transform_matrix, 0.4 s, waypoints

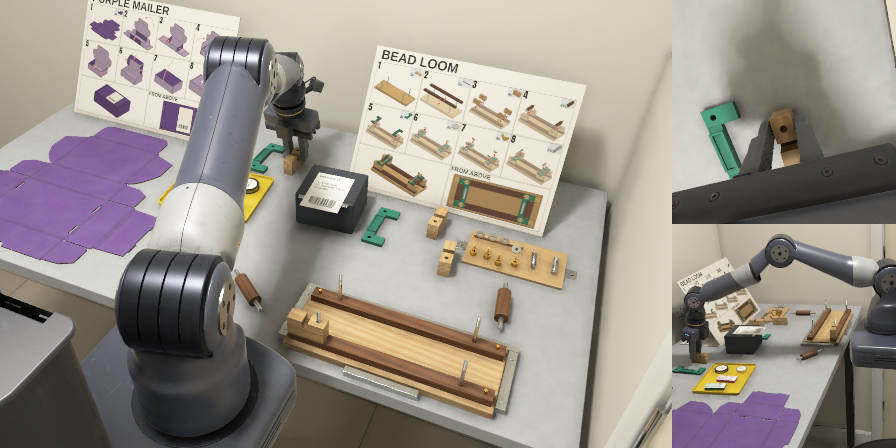R 734 173 31, 20 -2 -98, -5 -100 1, 26. Base. Camera -317 -341 789, 72 28 -64, 38 -92 2
matrix: 0.978 -0.049 0.201 0.734 -0.046 -0.999 -0.016 0.173 0.202 0.007 -0.979 0.031; gripper: 0.026
base: 0.000 0.000 0.000

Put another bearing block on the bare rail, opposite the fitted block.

matrix: 0.977 -0.053 0.205 0.735 -0.051 -0.999 -0.016 0.173 0.205 0.006 -0.979 0.038; gripper: 0.000
